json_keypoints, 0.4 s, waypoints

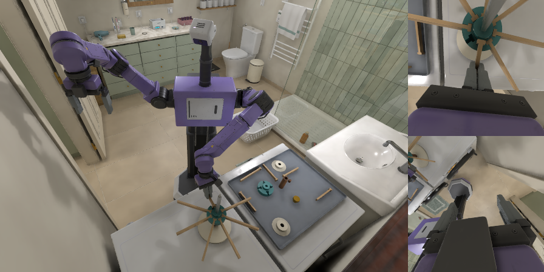R 431 -413 581, 0 0 -100, 0 -100 0, 94. L 544 6 169, 28 12 -95, 41 -91 0, 7. Base. Camera 1013 -67 1022, -71 6 -70, 4 100 4
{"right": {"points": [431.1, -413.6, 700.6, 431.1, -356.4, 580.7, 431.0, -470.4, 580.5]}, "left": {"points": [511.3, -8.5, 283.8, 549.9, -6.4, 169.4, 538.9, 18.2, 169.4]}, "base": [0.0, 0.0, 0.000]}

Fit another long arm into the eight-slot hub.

{"right": {"points": [431.0, -413.6, 700.6, 430.9, -356.4, 580.7, 430.9, -470.4, 580.5]}, "left": {"points": [512.5, -8.2, 272.2, 549.7, -3.0, 157.8, 541.6, 15.3, 157.7]}}
